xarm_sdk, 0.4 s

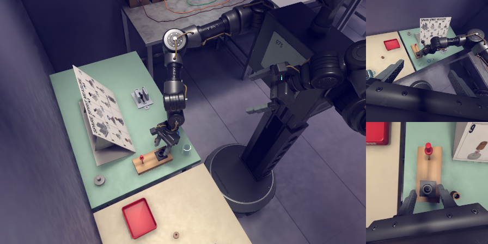R 606 -88 86, 36 9 -93, 26 -97 0, 53. L 390 106 577, 46 -50 -73, -61 -78 16, 110. Base. Camera 846 451 1162, -31 -48 -82, -88 46 6
right.set_servo_cartesian([606.3, -88.5, 86.2, 179.9, -21.9, 14.8])
right.set_gripper_position(409)
left.set_servo_cartesian([389.9, 105.6, 577.0, 167.8, -41.6, -29.6])
left.set_gripper_position(850)
base.move(0.0, 0.0, 0.0)

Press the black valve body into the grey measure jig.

right.set_servo_cartesian([606.4, -87.9, 51.8, 179.9, -22.0, 14.8])
left.set_servo_cartesian([390.3, 105.2, 577.1, 167.8, -41.6, -29.7])
base.move(-0.2, 0.0, 0.0)
